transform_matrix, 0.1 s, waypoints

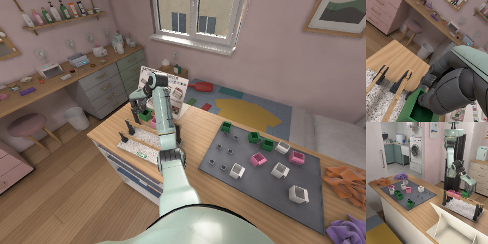R 586 467 231, 1 9 -100, 13 99 9, 0, tips 20 48 148, 31 65 150, 8 65 149, -13 51 67. Base. Camera 105 29 784, 64 24 -73, 35 -94 0
matrix: -0.991 0.134 0.006 0.586 0.134 0.987 0.086 0.467 0.005 0.086 -0.996 0.231; gripper: 0.000; thumb: 0.020 0.048 0.148; index: 0.031 0.065 0.150; middle: 0.008 0.065 0.149; ring: -0.013 0.051 0.067
base: 0.000 0.000 0.000

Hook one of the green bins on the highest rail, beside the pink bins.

matrix: -0.990 0.140 0.012 0.590 0.141 0.986 0.091 0.469 0.001 0.092 -0.996 0.215; thumb: 0.020 0.060 0.144; index: 0.029 0.060 0.148; middle: 0.007 0.058 0.146
